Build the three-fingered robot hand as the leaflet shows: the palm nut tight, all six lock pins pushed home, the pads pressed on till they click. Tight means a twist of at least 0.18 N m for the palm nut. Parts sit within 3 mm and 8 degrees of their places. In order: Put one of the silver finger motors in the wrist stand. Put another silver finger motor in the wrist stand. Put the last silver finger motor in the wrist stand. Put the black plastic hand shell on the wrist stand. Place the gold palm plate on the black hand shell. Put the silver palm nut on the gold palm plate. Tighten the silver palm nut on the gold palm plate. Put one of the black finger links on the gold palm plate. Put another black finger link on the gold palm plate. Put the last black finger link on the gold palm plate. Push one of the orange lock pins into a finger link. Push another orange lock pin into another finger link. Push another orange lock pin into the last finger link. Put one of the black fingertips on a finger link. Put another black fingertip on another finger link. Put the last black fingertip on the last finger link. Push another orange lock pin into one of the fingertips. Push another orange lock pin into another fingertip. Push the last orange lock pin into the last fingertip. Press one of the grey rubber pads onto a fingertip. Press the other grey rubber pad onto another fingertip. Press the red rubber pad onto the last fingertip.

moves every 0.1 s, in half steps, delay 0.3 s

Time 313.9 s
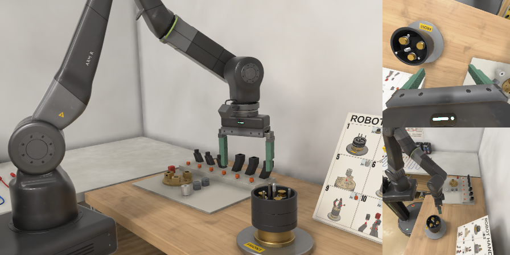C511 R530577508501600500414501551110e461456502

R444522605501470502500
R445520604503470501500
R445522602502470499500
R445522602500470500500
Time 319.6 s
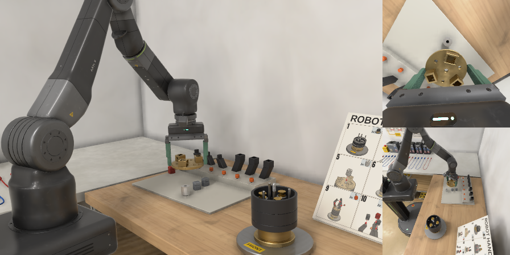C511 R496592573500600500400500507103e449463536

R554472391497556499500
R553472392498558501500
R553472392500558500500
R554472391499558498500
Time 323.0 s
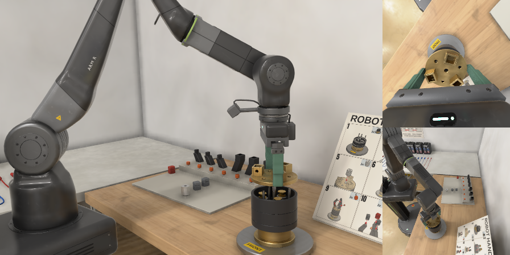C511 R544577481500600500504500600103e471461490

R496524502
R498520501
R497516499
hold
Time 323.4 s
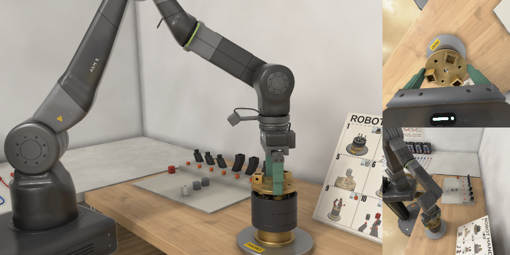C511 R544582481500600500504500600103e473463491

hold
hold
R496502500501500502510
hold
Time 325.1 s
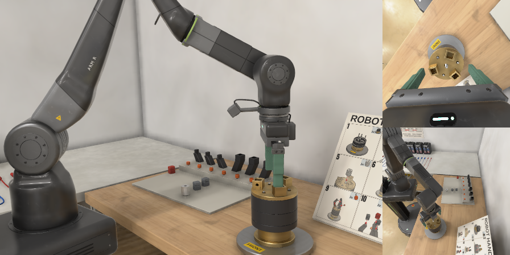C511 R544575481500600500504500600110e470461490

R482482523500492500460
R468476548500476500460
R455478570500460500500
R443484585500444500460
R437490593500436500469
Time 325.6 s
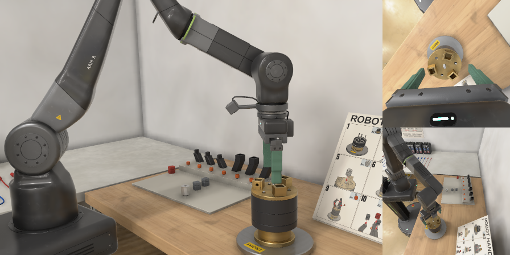C511 R541573484500600500499500600102e466458493

R439496592500432500500
R442498588500432500500
R443498585502432499500
R443498583503432501500
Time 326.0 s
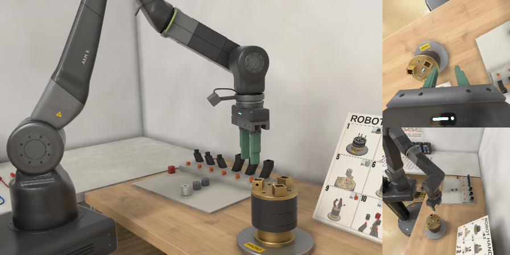C511 R529570503500600500457500590039e456454500

R445500582501432502500
R447502581500432500500
R447506581500432500500
R448510578503432501500
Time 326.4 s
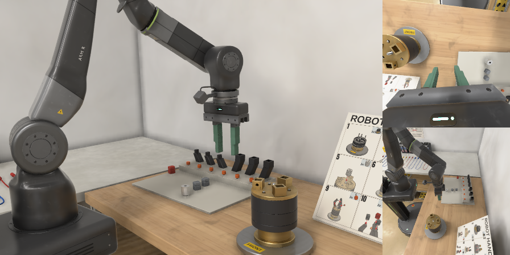C511 R517570522500600500418500557039e448451505

R450520577503432501500
R451532575500434500500
R454546568500438500500
R459556561503440501500
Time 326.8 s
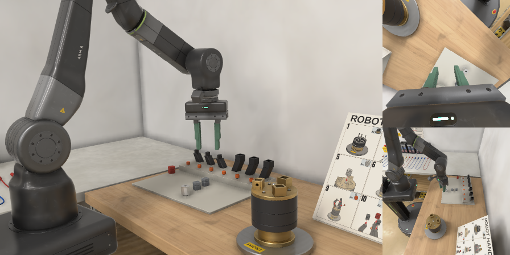C511 R506572540500600500400500508039e443451512

R462570558503440501500
R463578555500442500500
R468574543500452500500
R479564529502466499500
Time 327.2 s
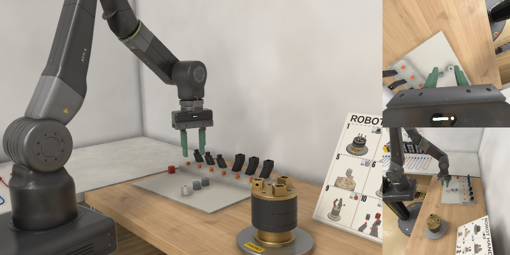C511 R497583554500600500408500461039e445456524

R488546515502482499500
R494528505
R498512501
hold
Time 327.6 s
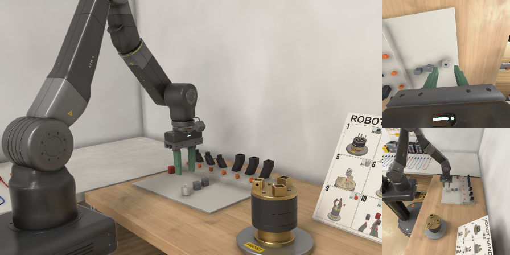C511 R491597563500600499424500435039e448462534

hold
hold
R499498498
hold
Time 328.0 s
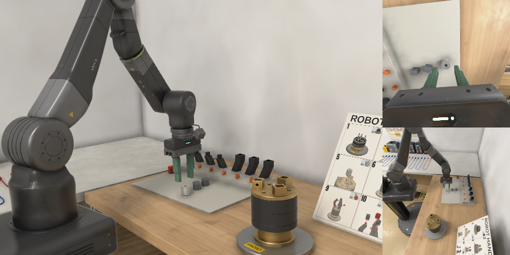C511 R491601564500600500426500433039e450464536

R500498496
hold
hold
hold
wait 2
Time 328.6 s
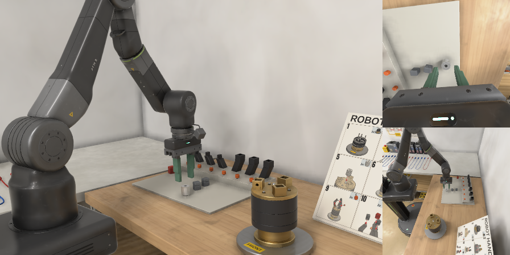C511 R491601563500600500426500433039e450464536

hold
R500506500
R500516500
R499524498
R498528496
R499524498
R499516498
hold
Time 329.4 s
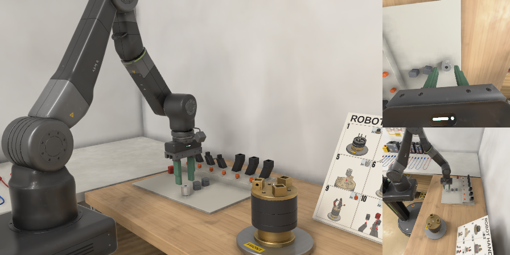C511 R491605563500600500426500433039e452467539

hold
hold
R499498498500500500460
hold
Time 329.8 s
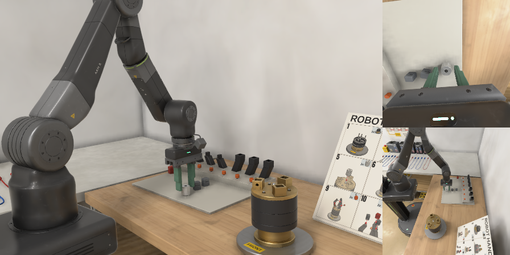C511 R491608563500600500426500433039e453468540

hold
hold
hold
hold
R499492498
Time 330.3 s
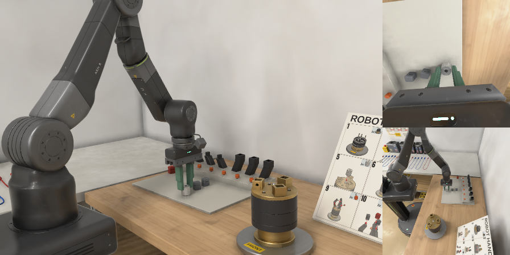C511 R491608563500600500426500433025e453468540

R499476498
R504454491500498500500
R511430478500494500500
R523412461500490500500
R533404445500484500500
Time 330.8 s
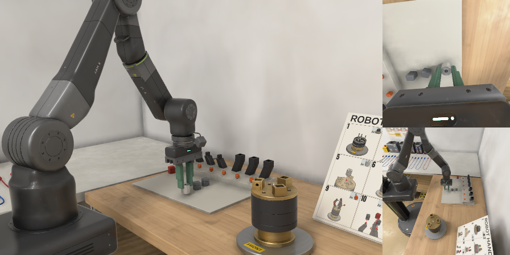C511 R491606563500600500426500433025e452467539

R541406434500482500500
R546414427500480500500
R549426421498480501500
R554440412498478501500
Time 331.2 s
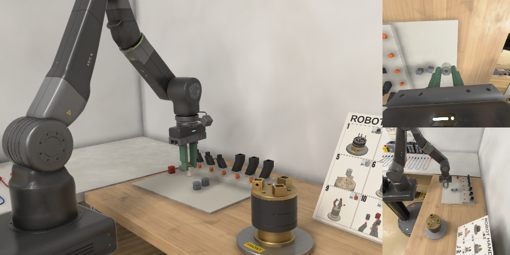C511 R496589556500600500431500427025e447457525

R560456402500478500500
R563470396499478498500
R567480394499476498500
R566488392497476499500
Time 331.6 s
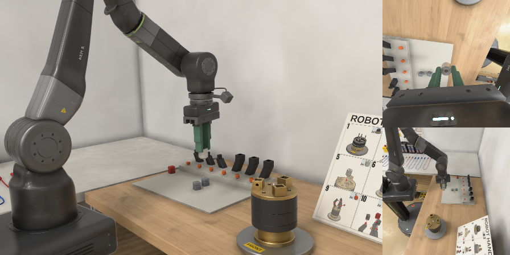C511 R507572539500600500444500417025e444451510

R568494391497478499500
R568494391497478499500
R567496394500480500500
R564498397500482500500
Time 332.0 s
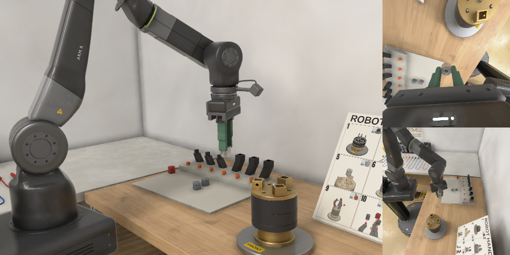C511 R521567516500600501459500409025e450451502

R557502410499484498500
R544508428499488498500
R527514452499494498500
R514516475
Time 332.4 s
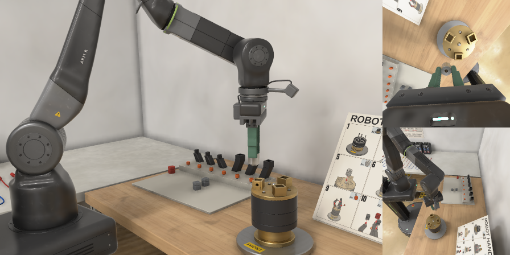C511 R538566490499600501475501403025e463456493

R504514491
hold
R497500499
hold
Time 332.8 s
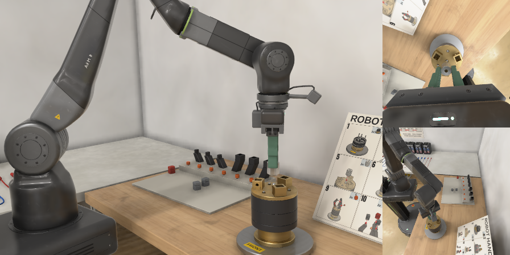C511 R544569481500600501479501402025e467459490

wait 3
R496498502
hold
R496498502
hold
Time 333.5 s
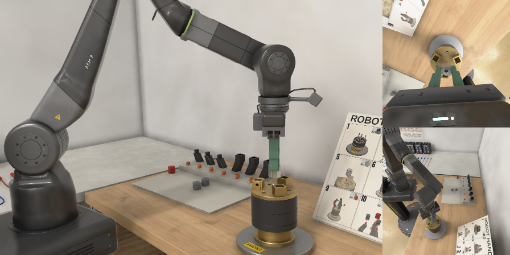C511 R544570481500600500479500402025e468459490

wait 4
R497508499498498501500
R497516499
R497518499
R497516499
R497516499
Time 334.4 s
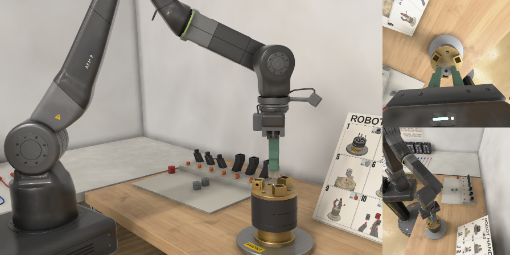C511 R544571481500600500479500402025e469460490

R497516499
hold
R497502499
hold
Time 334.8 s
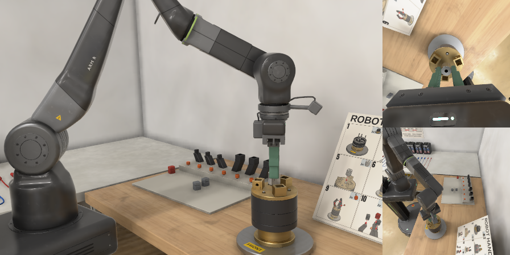C511 R544575481499600500479500402025e471461491

hold
R497504499499546498500
R497504499499592498500
R497502499500608500500
R497502499500610500500
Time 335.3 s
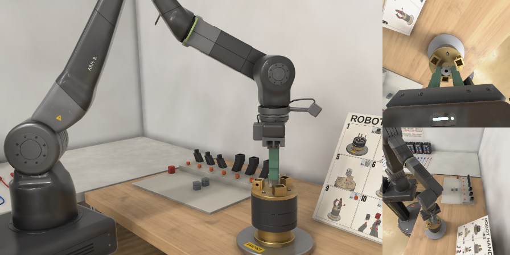C511 R544576481500600500475500403025e471461491

R497502499499610498500
R497502499499610498500
R497502499500610500500
R497502499500610500500
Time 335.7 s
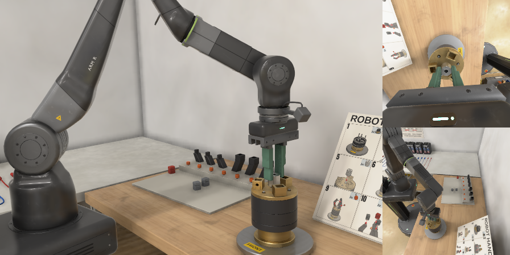C511 R544576481500600500408500460024e471461491

R497502499499610498500
R497502499499608498500
R497502499500608500500
R497500499500610500500
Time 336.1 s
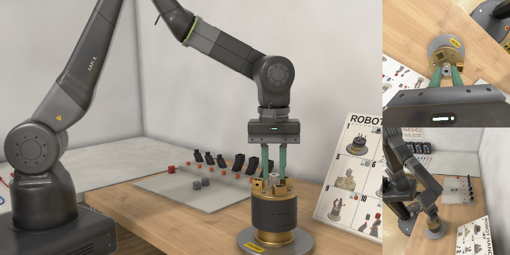C511 R544576481500600500408500540024e471461491

R497500499499610498500
R497500499499610498500
R497500499499610498500
R497500499499610498500
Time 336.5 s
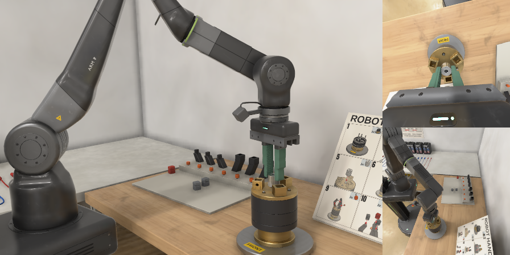C511 R544576481500600500466500594024e471461491

R497500499500608500500
R497500499500608500500
R497500499499608498500
R497500499499608498500
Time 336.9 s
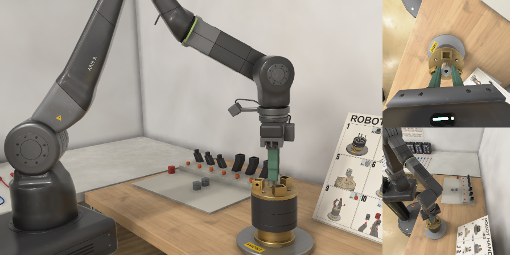C511 R544576481500600500537500593024e471461491

R497500499500610500500
R497500499500610500500
R497500499499608498500
R497500499499608498500
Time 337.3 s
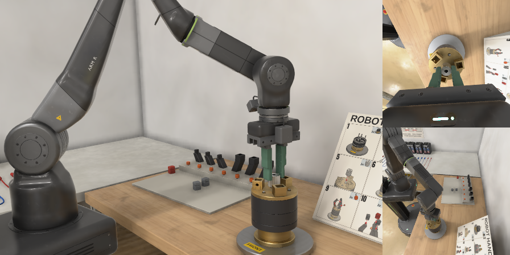C511 R544576481500600500596500527024e471461491

R497500499500608500500
R497500499499608498500
R497500499497608499500
R497500499500602500500
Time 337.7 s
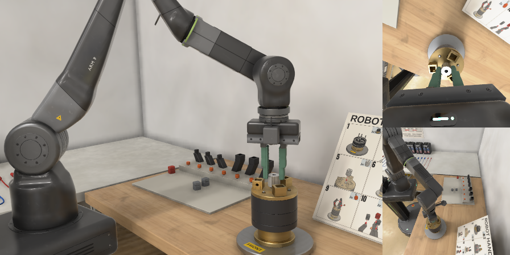C511 R544576481500600500585500448024e471461491

R497500499499564498500
hold
hold
hold
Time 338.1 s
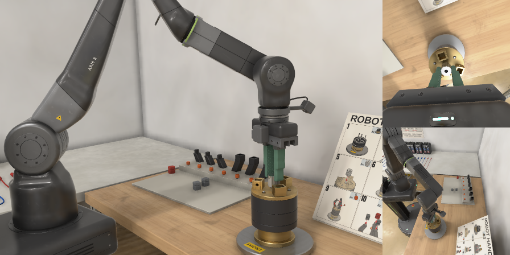C511 R544576481500600500536500407024e471461491

R497500499500500500512
hold
hold
hold
hold
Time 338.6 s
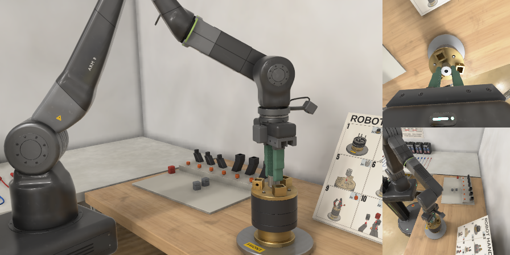C511 R544576481500600500532500405024e471461491

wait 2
R496496500
R497496499500474500500
R497498499500430500500
R498498501500400500500
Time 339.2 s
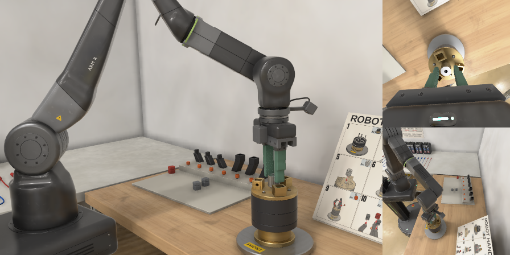C511 R544576481500600500532500405036e471461491

R498498501500392500500
R498498501500390500500
R497498499500390500500
R496498500500390500500
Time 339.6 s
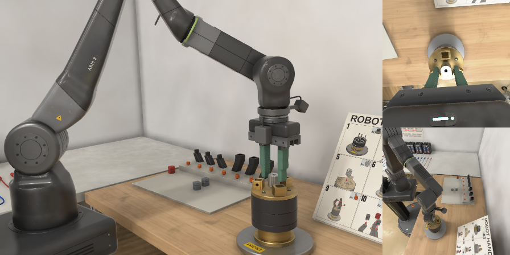C511 R544576481500600500570500429036e471461491

R496498500500390500500
R498498501500390500500
R498498501500390500500
R497500499500390500500
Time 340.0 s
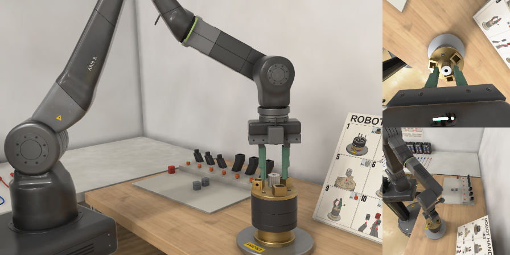C511 R543576481500600500599500514036e470461491

R497498499500390500500
R497498499500390500500
R498498501500390500500
R498498501500390500500
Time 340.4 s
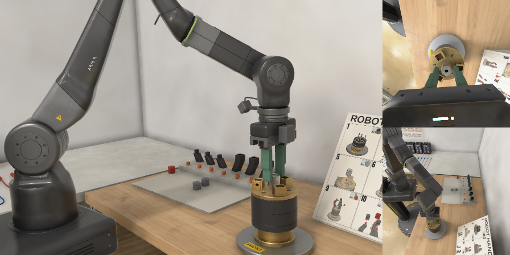C511 R544576481500600500564500577036e470461491

R498498501500390500500
R496500500500390500500
R496500500500392500500
R497498499500392500500
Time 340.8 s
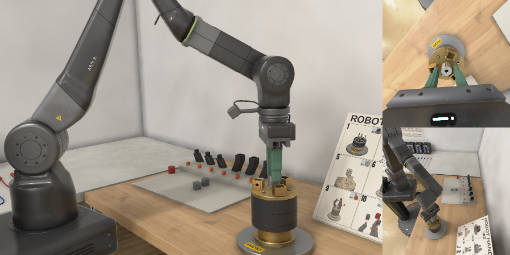C511 R544576481500600500476500597036e470461491

R498498501500390500500
R498498501500390500500
R498498501500390500500
R497498499499390498500
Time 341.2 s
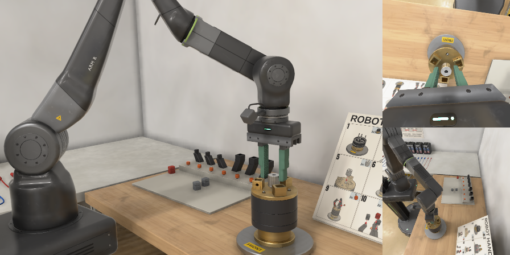C511 R543576481500600500418500557036e471461490

R497498499499390498500
R497498499500390500500
R498498501500390500500
R498500501500390500500
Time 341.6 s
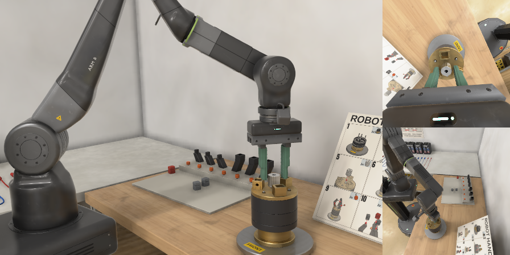C511 R544576481500600500402500478036e471461491

R496498500500390500500
R497498499502414499500
R497498499502460499500
R498498501500490500500
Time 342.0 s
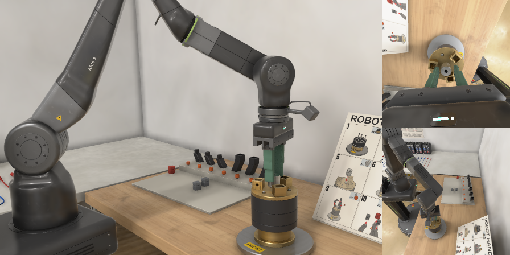C511 R544576481500600500460500408036e471461491

hold
hold
R497500499500502500464
hold
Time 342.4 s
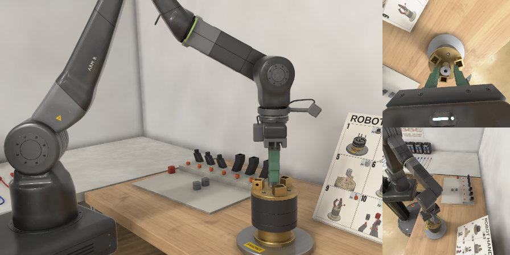C511 R544576481500600500488500401036e471461491

hold
hold
hold
hold
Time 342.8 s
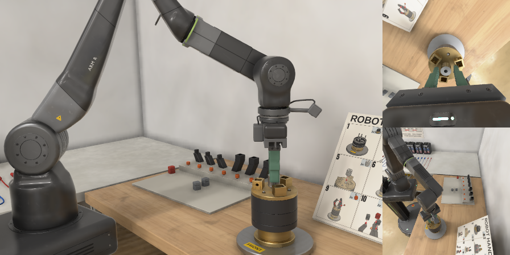C511 R544576481500600500487500401036e471461490

R497498499500524500500
R497498499500568500500
R497498499499600498500
R497498499500608500500
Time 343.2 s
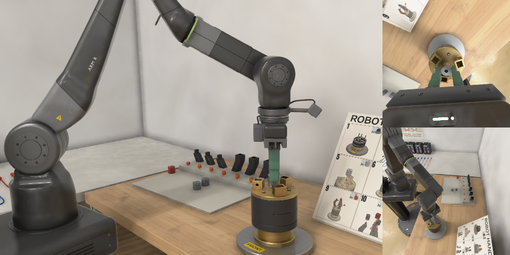C511 R544576481500600500480500402026e471461490

R497498499500610500500
R497498499498610501500
R497498499498610501500
R497496499500610500500
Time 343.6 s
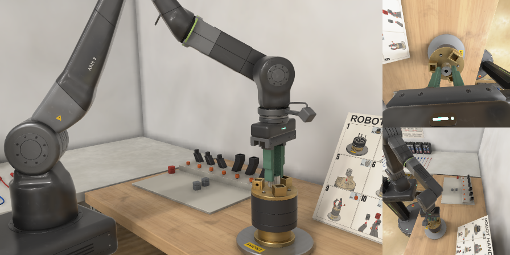C511 R544576481500600501417500445026e471461490

R497496499500610500500
R497496499498610501500
R497496499498610501500
R497496499500610500500
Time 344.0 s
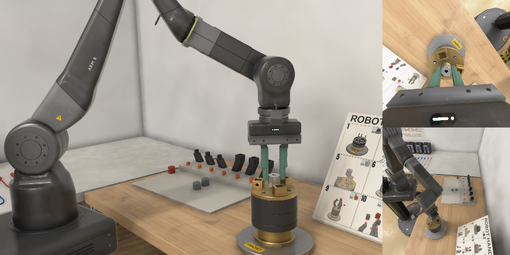C511 R544576481500600501401500514026e471461490

R497496499500610500500
R497496499500610500500
R497496499500610500500
R497496499500610500500
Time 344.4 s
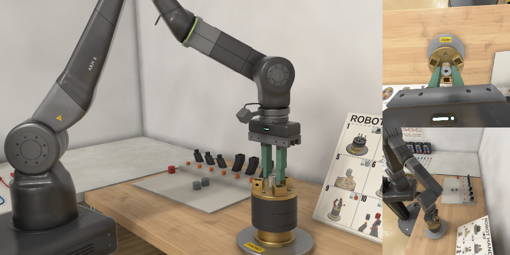C511 R544576481500600500453500588026e471461491

R497496499500610500500
R497496499500610500500
R497496499500610500500
R497496499500610500500
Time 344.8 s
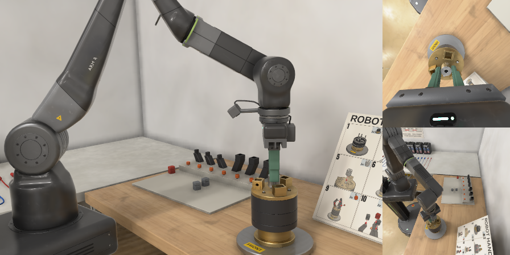C511 R544576481500600500523500597026e471461491

R497496499500610500500
R497496499500610500500
R497496499500610500500
R497496499498610501500
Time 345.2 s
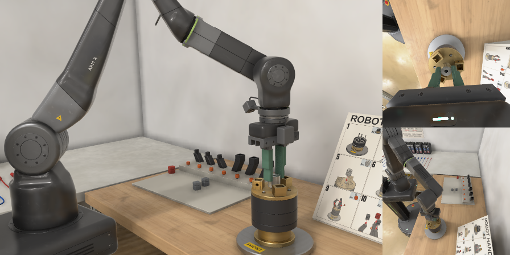C511 R544576481500600500587500548026e471461490

R497496499498610501500
R497496499500610500500
R497496499500610500500
R497496499500612500500
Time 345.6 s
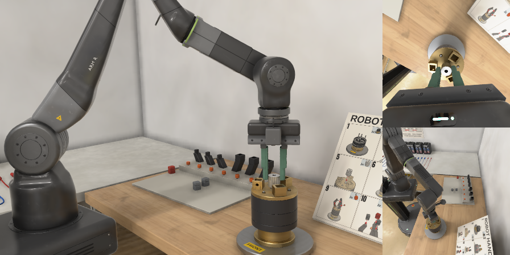C511 R544576481500600500591500458026e471461491

R497496499500586500500
R497496499500540500500
R497496499500510500500
hold
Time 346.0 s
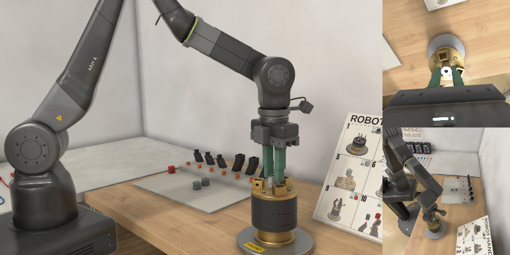C511 R544576481500600500537500407026e471461490

hold
R497496499500500500510
hold
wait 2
R496498500
